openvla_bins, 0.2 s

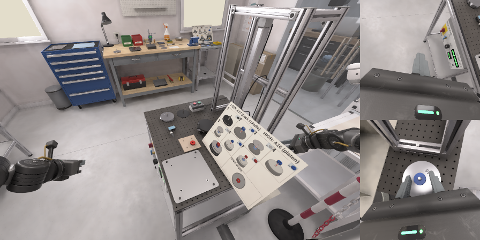R 558 144 788, -46 29 84, 70 -46 54, 45. L -427 184 609, 2 13 99, 100 2 -2, 0. Base. Camera 1478, 0 -76 -65

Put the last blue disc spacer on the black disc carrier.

128 128 128 128 128 128 101 128 128 128 128 128 128 0 128 128 128
